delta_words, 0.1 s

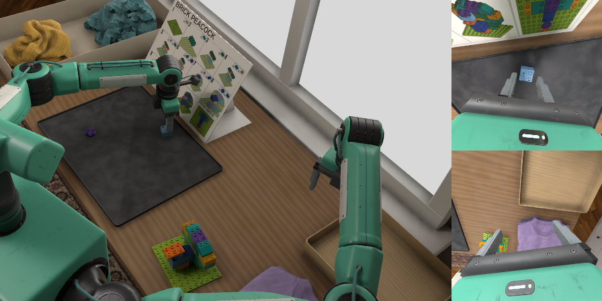R 352 947 765, 0 100 0, 81 0 -58, 110. L -72 1174 1212, 0 100 0, 33 0 -95, 43. Camera 1225, 7 73 68, 100 -10 0

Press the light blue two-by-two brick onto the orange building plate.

R right 0 L right 2 down 12 tipaway 0
